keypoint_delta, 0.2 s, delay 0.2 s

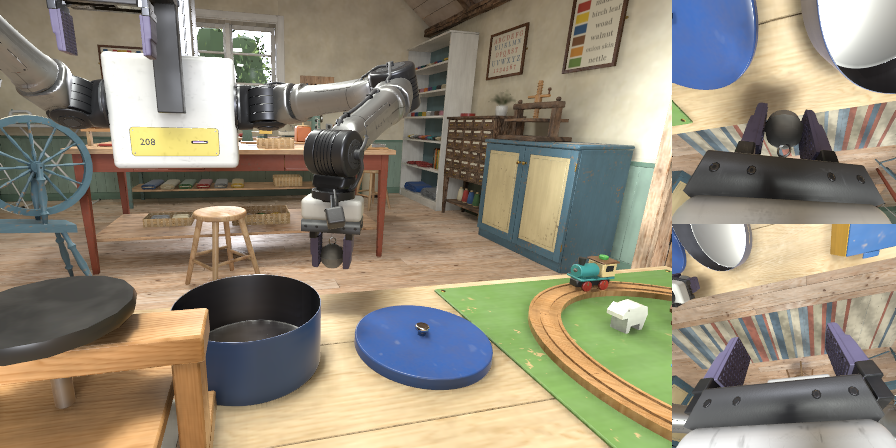R -323 -100 579, 0 100 0, -97 0 -23, 94. L -2 216 596, 0 100 0, -99 0 15, 40. Camera 320, 1 26 97, 100 -2 0

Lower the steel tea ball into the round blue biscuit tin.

R499500499500500501500500501 L443474426509500499490500502
